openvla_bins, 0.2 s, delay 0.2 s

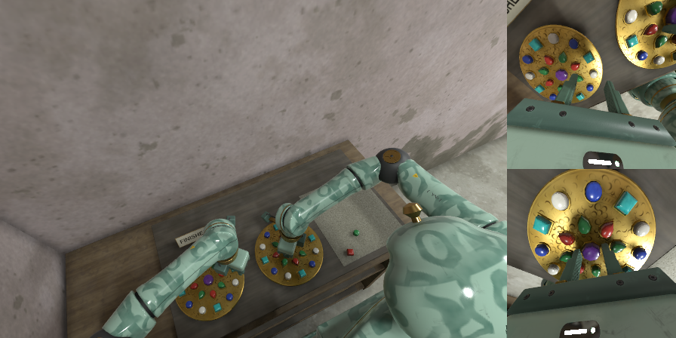R 116 259 906, 6 60 80, 36 -76 54, 38. L -65 285 801, 6 60 80, 93 25 -25, 50. Base. Camera 928, -6 -59 -80

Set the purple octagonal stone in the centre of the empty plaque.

128 122 120 128 128 128 87 128 128 128 128 128 128 116 128 128 128
